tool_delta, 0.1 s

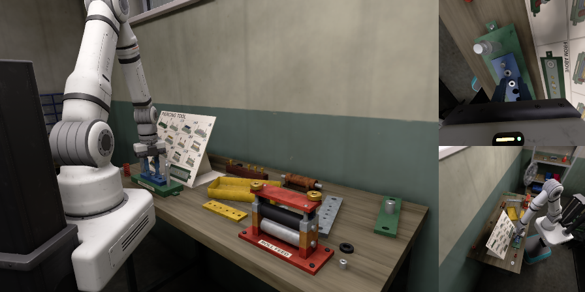R -276 351 995, 0 100 0, 87 0 49, 27. Base. Camera 402, -1 25 97, 100 5 0

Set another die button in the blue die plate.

R499500496 B500500500
